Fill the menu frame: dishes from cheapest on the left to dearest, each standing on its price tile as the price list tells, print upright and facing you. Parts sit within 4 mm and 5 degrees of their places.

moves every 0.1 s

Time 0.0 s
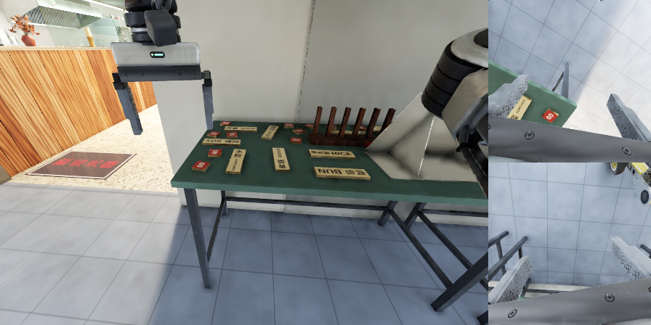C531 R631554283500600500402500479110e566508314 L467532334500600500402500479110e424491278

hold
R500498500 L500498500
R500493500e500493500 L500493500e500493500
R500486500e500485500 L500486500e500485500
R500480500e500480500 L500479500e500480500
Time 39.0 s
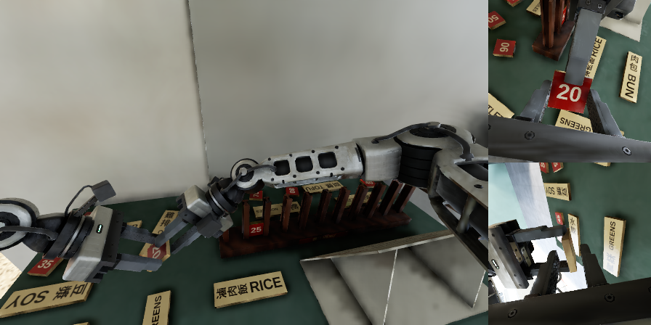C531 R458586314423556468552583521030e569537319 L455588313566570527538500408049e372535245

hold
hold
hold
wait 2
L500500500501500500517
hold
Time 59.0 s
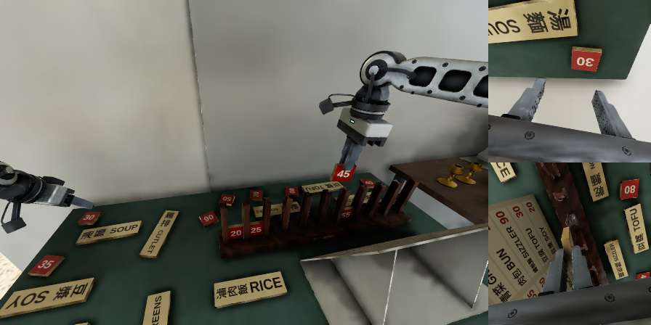C531 R562566355497600500491500600009e604516295 L369607364507584555401501510066e385537269

R505523510500489496500 L487536509505485501500
R501517505501496498500 L495524504503491501500
R499507502 L499511502
R500501500
L501501500
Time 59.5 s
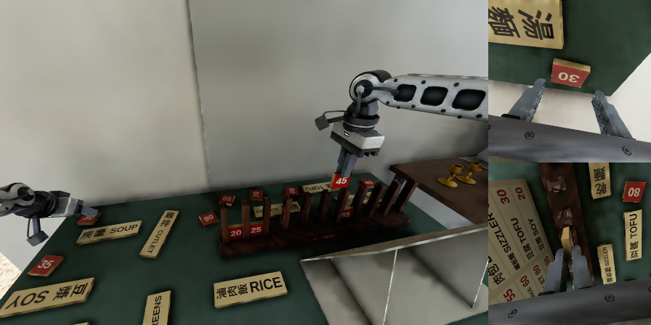C531 R564573358501600500481500598009e603517298 L365618367497581559400500495066e388543272

hold
R499502500499500501500 L501501502
R499505499 L502504505
R500508500 L503508506
R500509500 L501512503
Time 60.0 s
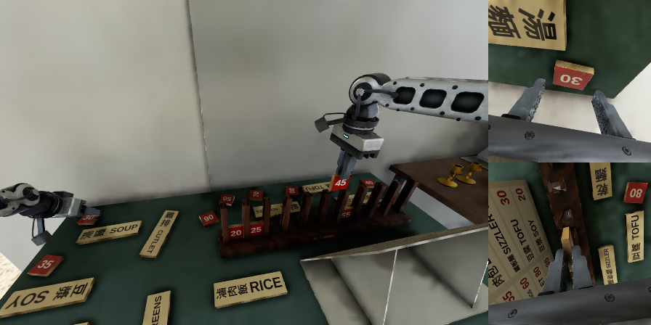C531 R563575358500600500481500598009e603518298 L366620368497581559400500495066e389545274

R500513500 L500512501
R500518500 L500510500
R500527500 L500507500
R500539500
R500546500
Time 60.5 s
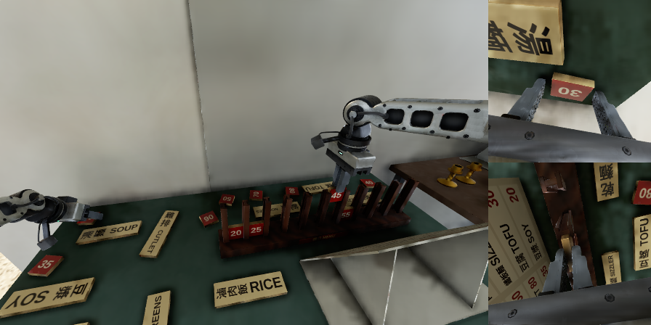C531 R563588358500600499481501598009e603523299 L366624368497581559400500495066e391550275

R500548500e498513505
R500540500e497511505
R500529500e497508504
R500517500
R500506500
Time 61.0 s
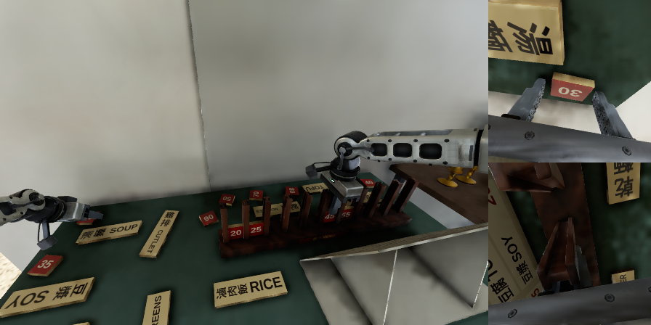C531 R563607358500600499481501598009e601528302 L366624368497581559400500495066e391549275

hold
hold
hold
R500500500500499500521 L500500500500501500470
hold
hold
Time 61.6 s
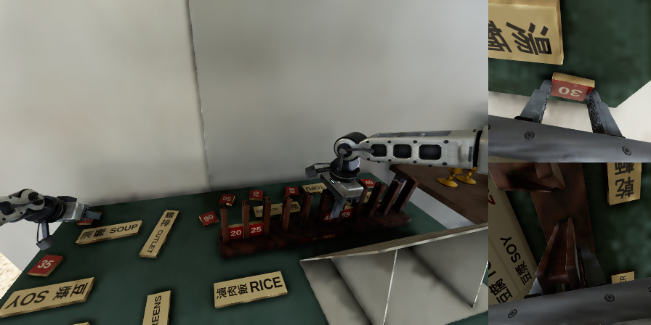C531 R563607358500600500480500598030e601528302 L366624368497581559400500496049e391550275

hold
hold
hold
R500482500 L500488500
R500464500 L502475500500501499500
R500450500 L507467497501506498500
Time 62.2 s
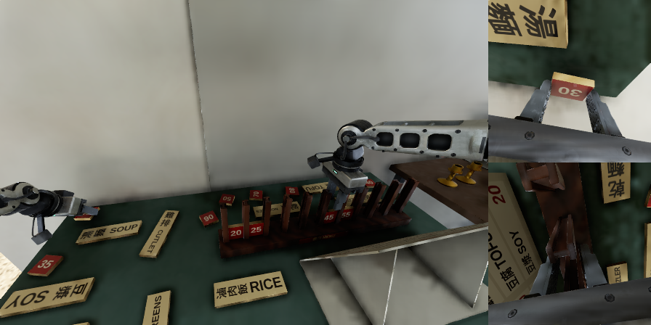C531 R563597358500600500480500598030e602526300 L367617368499581559400501498049e389545274

R499446499499502501500 L513467492501512496500
R493451497497508505500 L525468485502518494500
R484461493495516510500e499488498 L537470479504523493500
R468469487491523514500e498490499 L544476475505524493500
R454473480487528517500e497494501 L547482472506523493500
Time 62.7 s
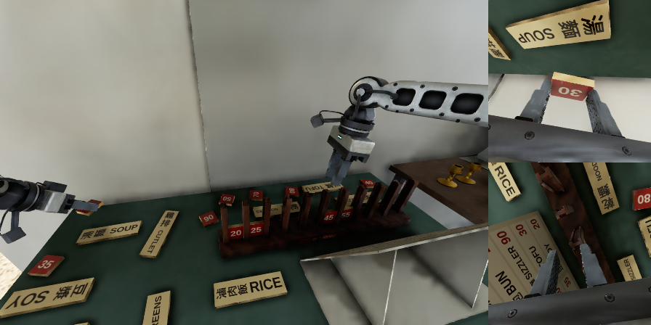C531 R553574354482598492507509599030e603519298 L384602358529575559407509535049e379537260

R444479477485529517500e497498502 L549487470507522493500
R439483475483528516500e495498504 L550488469507521492500
R438488473481526514500e493498506 L550491469508520493500
R437492473481524513500e492499507 L549493469508519493500
R436497473481522512500 L549493469508518493500
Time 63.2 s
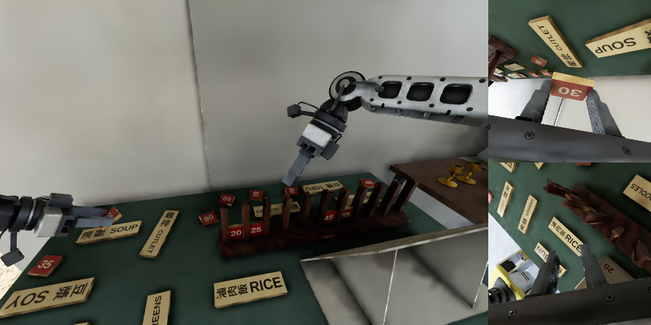C531 R520566339450584479545547576030e600518300 L411596341559561552428512568049e372539245

R436502473481520511500 L549494468509517493500
R436507474481518510500 L549494468509516493500
R436510474482515509500e477505518 L548494469509515493500
R438515474483513508500e474506519 L548493469509513493500
R440520475484512507500e470511520 L547492469509512493500
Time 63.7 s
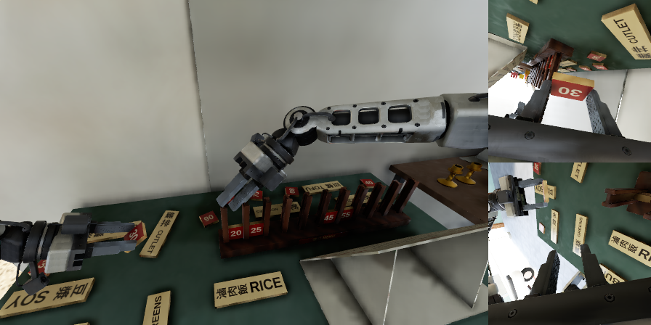C531 R485572325430565471554575539030e589520309 L438592324579544542450506587049e371544237

R444524477487509506500e467515520 L543492471508511494500
R449526479489507505500 L537492474507509495500
R459523484493505503500 L529492480505506496500
R471519489496503502500 L522493486503504497500
R479515492 L512496492
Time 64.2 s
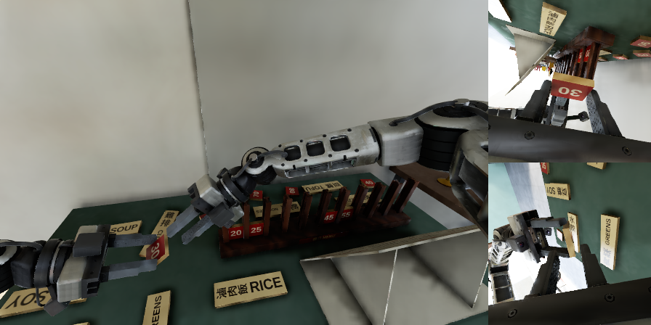C531 R463583316424556468552583521030e573528318 L455588313587534536462500592049e370546235

R484512494500501501500
R489509495
R492506497
R496503498
hold
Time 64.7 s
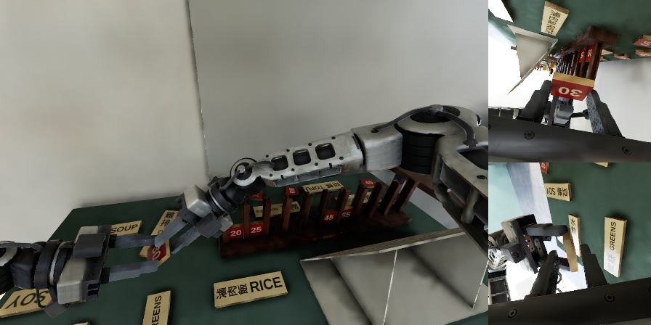C531 R458586314423556469552583521030e567530319 L455588312587534536462500592049e370546235

R500501500
hold
R500500500500500500470
hold
hold
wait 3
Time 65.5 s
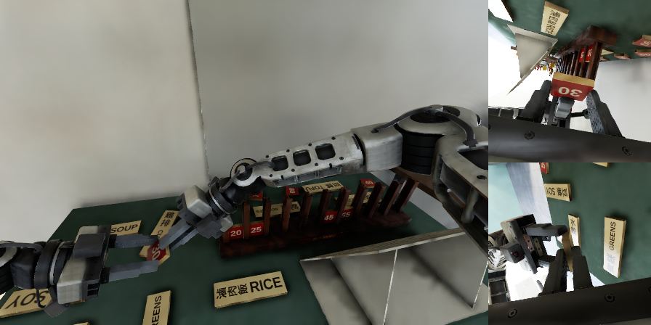C531 R458586314423556469552583521009e567530319 L455588312587534536462500592049e370546235

L500500500500500500517
hold
hold
hold
R504505502 L495493498501501501500
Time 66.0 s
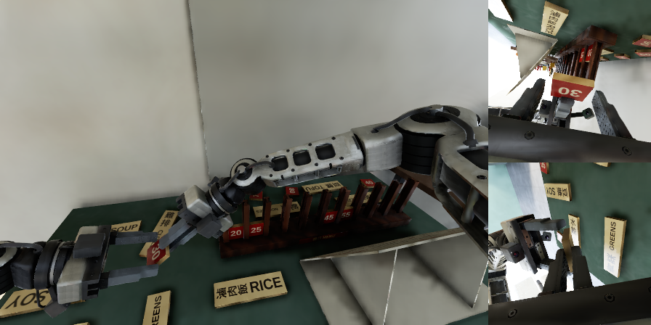C531 R458587314423556469552583521009e567530319 L455588312587534536462500593066e370546235

R511514505502499499500 L486481495503502504500
R520512508507496498500 L473476496508505512500
R527500512513492495500 L459482500516511523500
R533487516518488493500 L448492504520517530500
R538479519521485491500 L442501508520520532500
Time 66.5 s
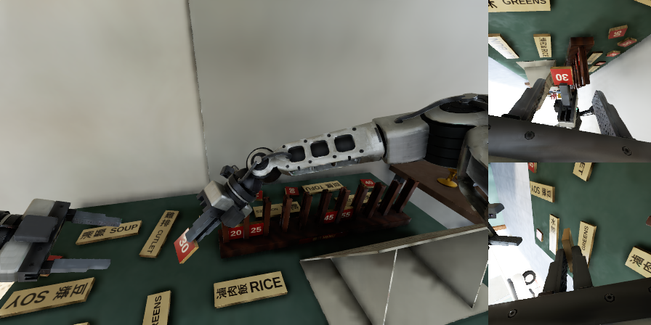C531 R472587320432568472553571546009e574526317 L434579312576556531487466593066e369539227

R541475521522483490500 L440508511519523532500
R541472522521481490500 L440513512517526531500e501494515
R541471522520480489500 L440517513514527530500e502494519
R542472523519478488500 L440521513512529529500e502496522
R542473524518477487500 L441524513510531528500e503500524
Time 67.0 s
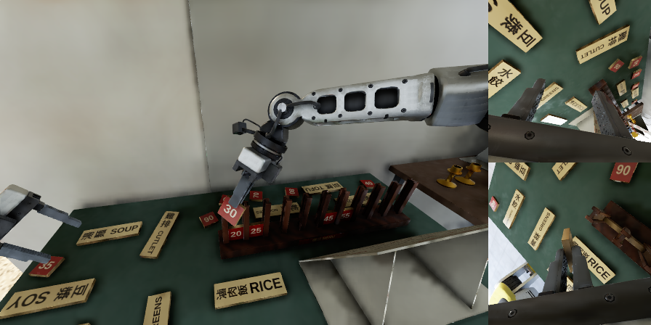C531 R495572333457588482538536585009e582512310 L401588319549585519554453570066e370537235

R542474524517476486500 L443527514508532527500e505501527
R543477524517474485500 L445531513505533525500e506501529
R543483526516471484500 L447535513503534524500
R538495525513472483500e494491498 L452539511501534523500
R530511521510474484500e491495502 L459544509498532521500
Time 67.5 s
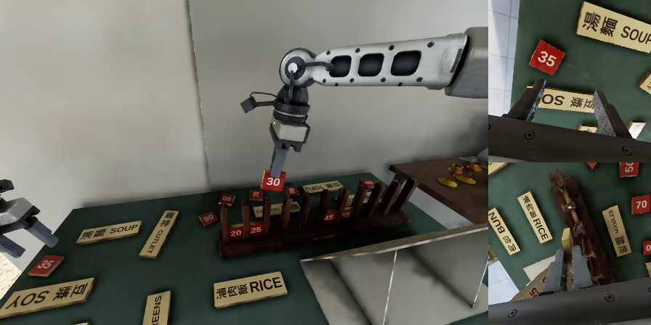C531 R517564346489599496495504600009e582505307 L373606325515599505597485518066e374539250

R519521515507480487500 L470543507497527517500
R508525510504489493500 L484538504497519512500
R502519505502496497500 L493527502499511507500
L498513500500505503500
R499501500
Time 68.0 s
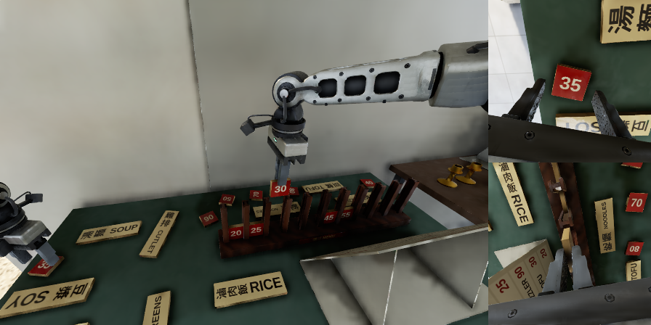C531 R521573349500600500481500598009e580507309 L366620326500600500600500493066e378544258

L501500500
hold
hold
R500504499 L500502500
R499508499499500500500 L500505500
R500509500 L501507500
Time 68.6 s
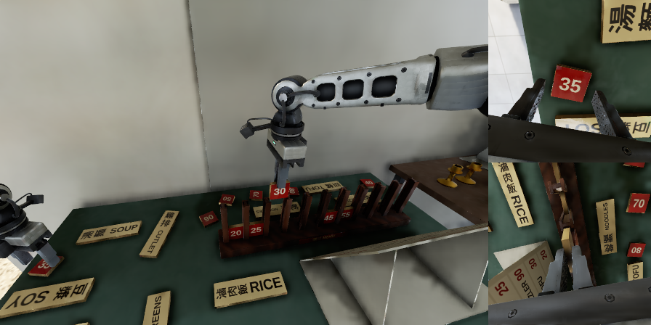C531 R520575349500600499481501598009e579508309 L366621326500600500600500493066e378544258

R500510500 L501508500
R500515500 L500509500
R500522500 L500509500
R500534500 L500507500
R500543500 L500505500
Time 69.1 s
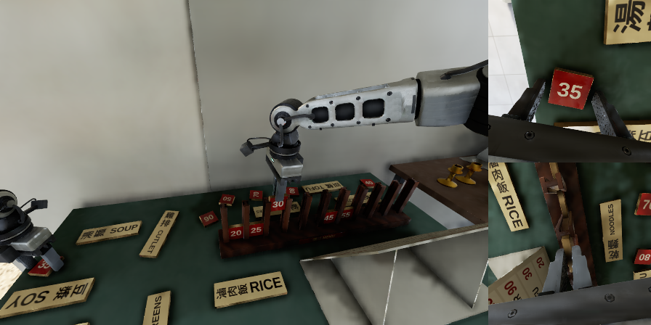C531 R521588349500600499481501598009e579513312 L366625326500600500600500493066e379546259

R500547500e495518508
R500545500e494516507
R500535500
R500523500
R500511500
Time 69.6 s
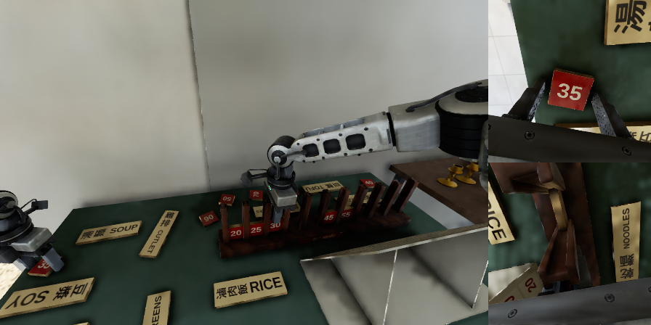C531 R520607349500600499481501598009e576521315 L366626326500600500600500493066e379547259

hold
R500500500
R500500500
R500500500500500500521 L500500500500500500470
hold
hold
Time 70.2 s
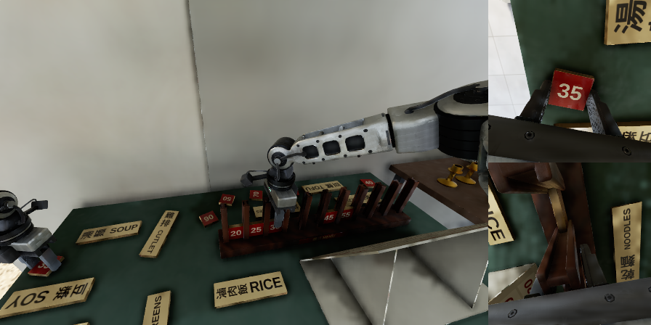C531 R521607349500600499481501598030e576522315 L366626326500600500600500493049e379547259

hold
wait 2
R500483500 L500486500500501499500
R500465500 L503470500501503498500
R500452500 L513460499504509493500
R500448500500501500500 L525460497506516488500
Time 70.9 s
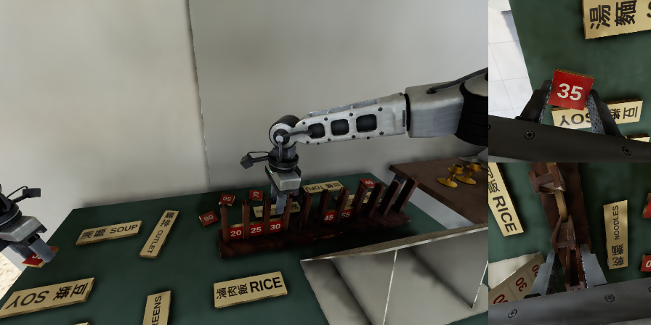C531 R520591350499600500481500598030e578516313 L370612326507600504598493483049e376542255

R496452498499506503500 L538465495509521484500
R490460494497513505500e502483492 L550472493512523482500
R477467486494523508500e498484494 L557479492514523483500e491498475
R464470478491531511500 L560485491515522484500e493499477
R455476472489534511500 L561489491516520484500
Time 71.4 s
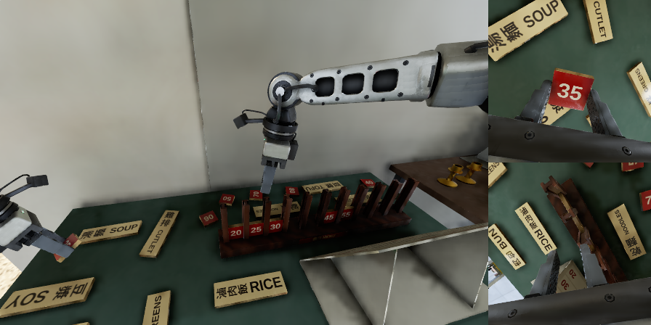C531 R508571342484598493520510598030e579507309 L399599322541590518577477441049e371540242

R450482469487534511500 L561490491516519485500
R447488468486533510500e485490502 L561491490517517487500
R447494468485533509500e481491503 L562492490518516488500
R446502467483531509500e478496505 L562492490518514488500
R446510469483529508500e474500506 L560492490517513489500
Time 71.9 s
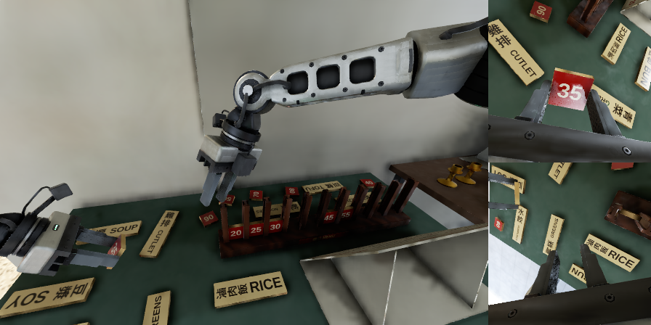C531 R479568324460590483567541562030e569503310 L433595317566570528550486415049e370543236

R449519473484525507500e471504508 L557491490516511491500
R455525477486520506500 L552490491514508492500
R467527484489514504500 L541491493510506494500
R478525490493508502500 L529492495507504496500
R486521494497504501500 L515495497
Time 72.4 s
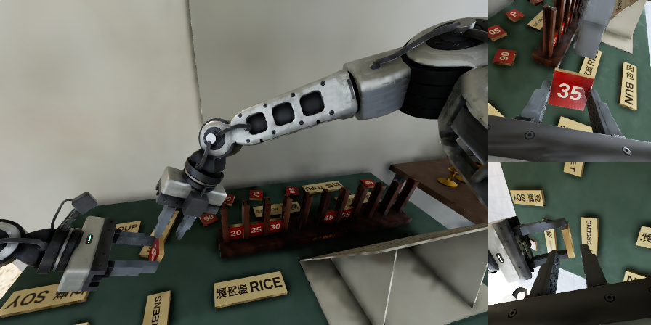C531 R460580315449583478577556531030e555507314 L455590312577556531538500408049e371546238

R490517496500501501500 L505498499
R492512497
R494509498
R497505499
hold
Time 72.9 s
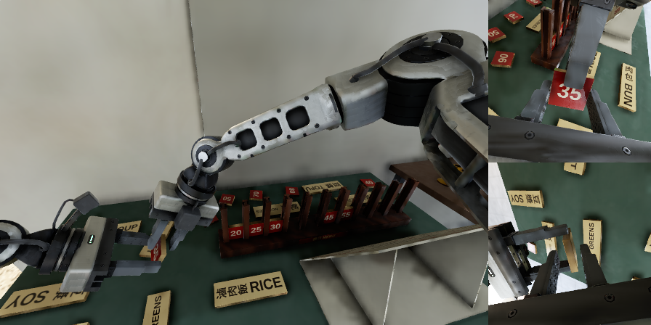C531 R457585313448583479577556532030e551510316 L455589312577556531538500408049e371546238

hold
R501500500500500500470
hold
R500500500
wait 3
L500500500500500500517
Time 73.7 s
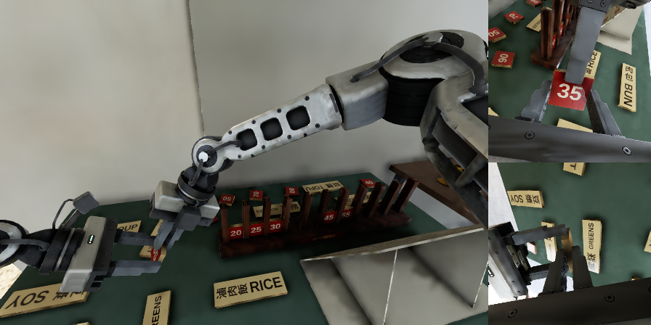C531 R457585313448583479577556532009e551510316 L455589312577556531538500408049e371546238

hold
hold
hold
R507502503 L494496498
R520505509501499499500 L483488493500500501500
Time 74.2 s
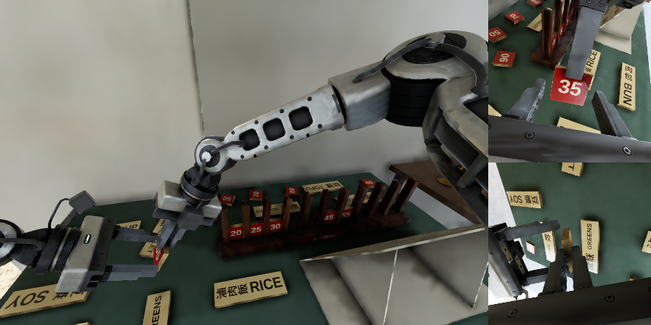C531 R460586314448583479577556532009e552510316 L453588312577556531538500408066e371546237

R535499514504495499500 L470482486500501504500
R545484518507490498500 L459480479500502508500
R550472521510486497500 L453483472499503512500
R552466523512484495500 L450489466498504515500
R552464523512482495500e534487483 L449498462497505517500
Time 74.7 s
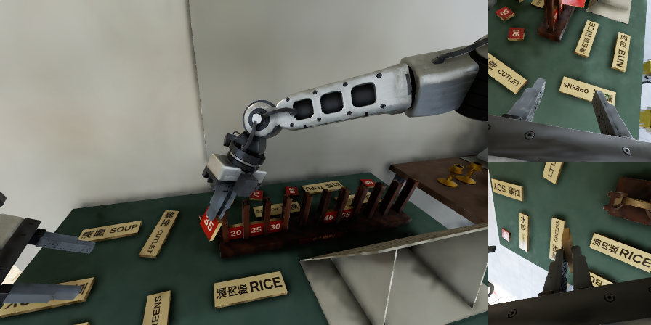C531 R485574325457589483569544557009e572507312 L429580297565571527533506406066e369539217

R551463523513480494500 L450506459497505518500
R550464523513478493500 L452512457496506519500
R550464524513476493500 L453517456495507520500
R551467525513473492500 L455524457495507521500
R553471527513470490500e511494491 L457529458495507521500e512495470
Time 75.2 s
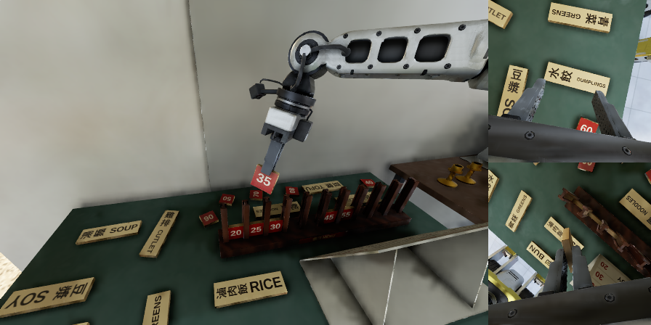C531 R513555338475596490538519590009e586503304 L404589274537591516519509402066e374534196

R552482528512467488500e507496494 L460534459494507521500
R551499528511465487500e505502498 L463540461494507520500
R542520525509467488500 L469544466493507518500
R527539518507474490500 L476545474494507516500
R514546512504483493500 L484542483495505513500
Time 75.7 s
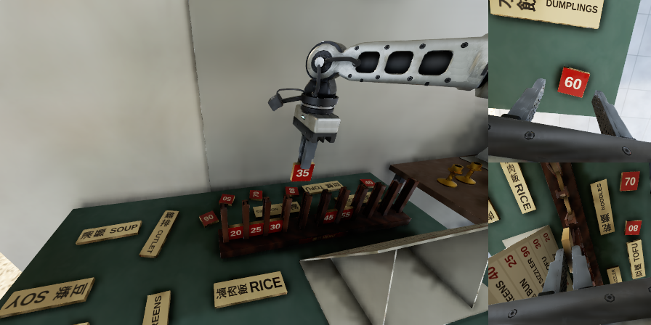C531 R534564351498600499486501599009e590507303 L387612256506600502505502400066e378531187

R505539508502492496500 L492534491497503509500
R501525505501497499500 L497522496498502505500
L499509499
R500502500
L500500500
hold
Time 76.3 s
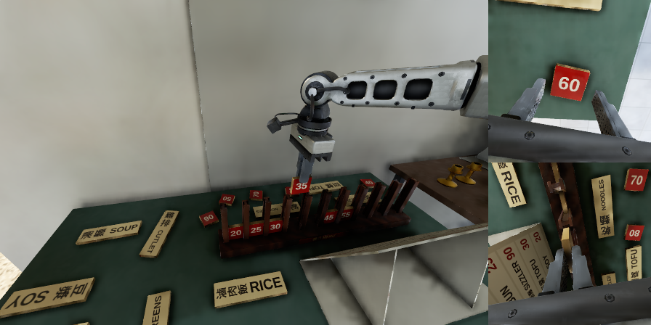C531 R535573352499600500481500598009e590511305 L386619255500600500502500400066e376531192

R499502500 L499501500
R499505499500500499500 L499503501
R500508499 L499506501
R500509500 L499508500
R500513501e499501501 L500509500
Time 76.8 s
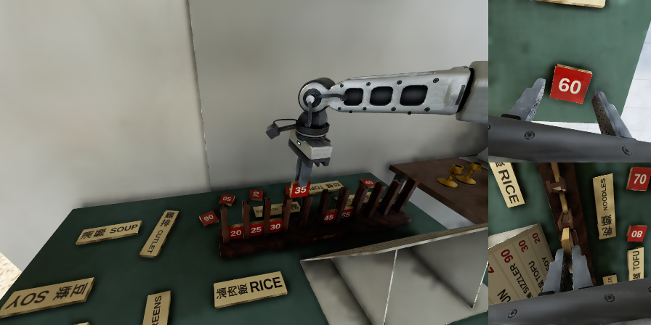C531 R535577352500600500481500598009e589512306 L385622255500600500502500400066e375531193

R500518500 L500509500
R500527500 L500508500
R500539500 L500506500
R500546500
R500547500 L500501500
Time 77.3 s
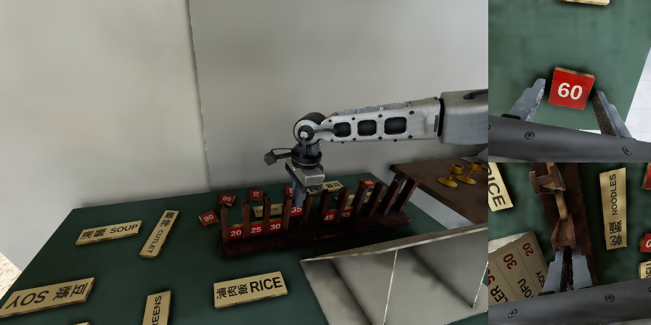C531 R535596352500600500481501598009e588518309 L385625255500600500502500400066e375532195

R500540500
R500529500e495509505
R500517500
hold
hold
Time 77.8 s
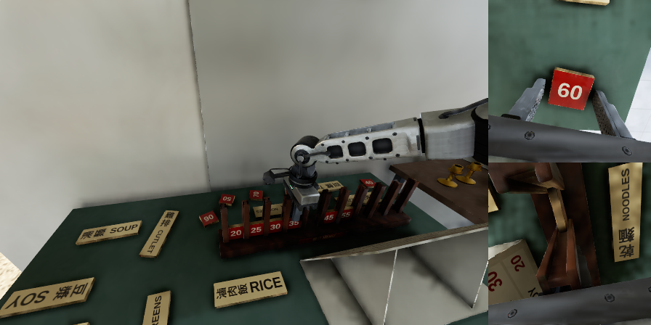C531 R535607352500600500481500598009e586523311 L385626255500600500502500400066e374532195

hold
hold
R500500500500499500521 L500500500500500500470
hold
hold
hold
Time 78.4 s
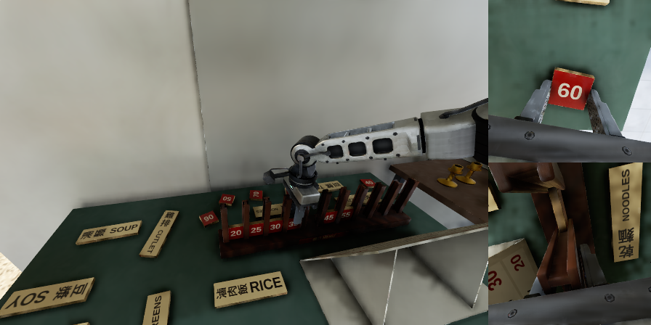C531 R535607352500600500480500598030e586523311 L385626255500600500502500400049e374532195

hold
hold
R500484500 L500486500
R500467500 L501471501501499499500
R500453500 L505459504501498497500e508495482
R499446500499501501500 L510453508502497495500e508499485
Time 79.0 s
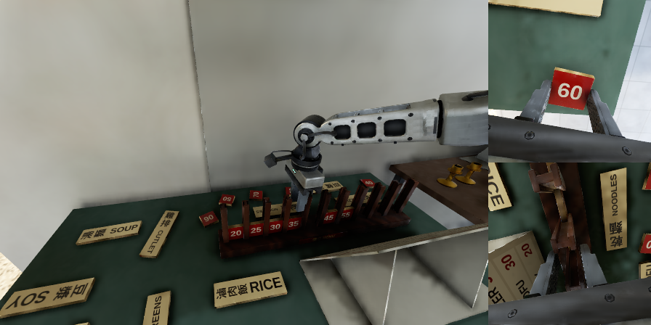C531 R535592352500600500480500598030e588519309 L387612256503600502504501400049e377531190

R496446498498507504500 L519452516502495492500e503503492
R491449494496513508500 L528455522503494490500
R480452489492520512500e503487493 L536461528503494489500
R469455483488527516500e501487495 L540467533503493489500
R460462478485530517500e500491497 L543474536503493489500
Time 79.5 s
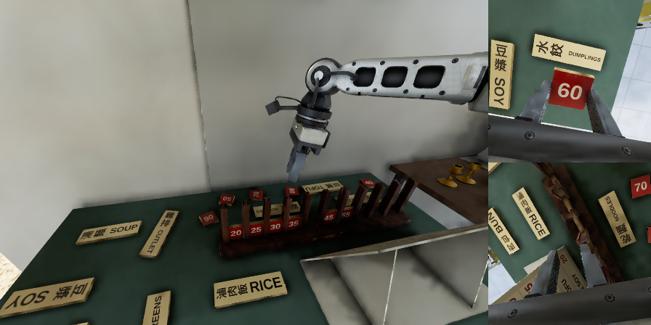C531 R524565346477597490515513598030e591510304 L404590271520598509517505402049e375533194

R455468476483530517500e499495498 L545478536503493488500
R451474474481528516500e497498501 L545480537502494488500
R449479472479527515500e495499503 L545482537502494489500
R446485472477525514500e493500505 L546483538502494490500
R445491471476523513500e490502507 L546484538502494490500
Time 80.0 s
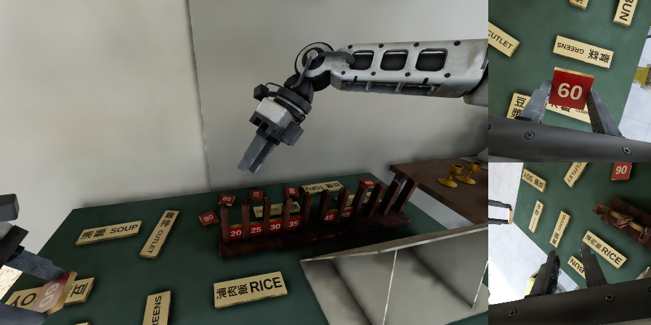C531 R496553331443579476550556566030e589508305 L429580291538591515529503404049e369538220

R444499472476520512500e486505510 L545483538502495490500
R444505473478518510500 L544482536502495490500e507501550
R447512475480514508500 L541482534502496491500e509497545
R452516478484511507500 L535482530501497493500
R462518484489507505500 L527484524501497495500
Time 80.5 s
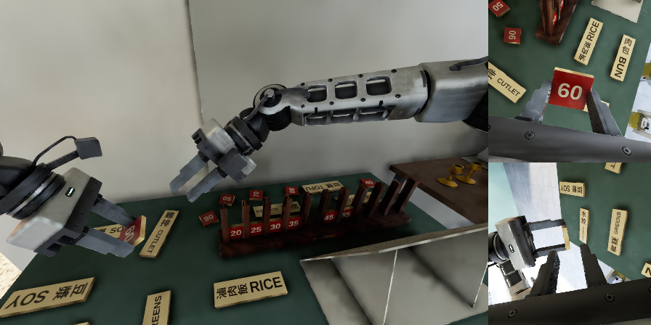C531 R468557318425559469553581526030e578512311 L451570309550584520537500407049e373538247

R473516488493504503500 L520487517501498497500
R481514491 L510493508
R485512493 L503498502
R488509495
R492507497
